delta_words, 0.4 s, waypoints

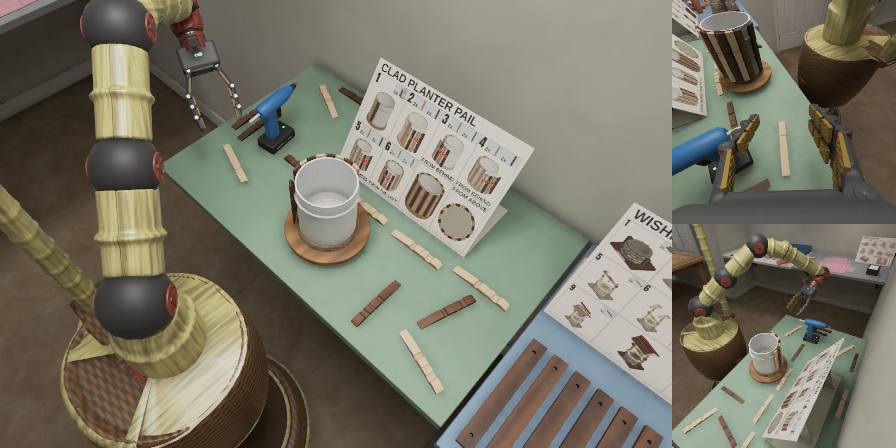R -284 836 866, 32 60 -73, -92 0 -40, 80. Base. Camera 1001, 0 83 55, 100 0 0

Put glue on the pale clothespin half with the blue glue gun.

R right 27 down 14 away 66 tipnear 6 ccw 27 tipright 5 B500500500
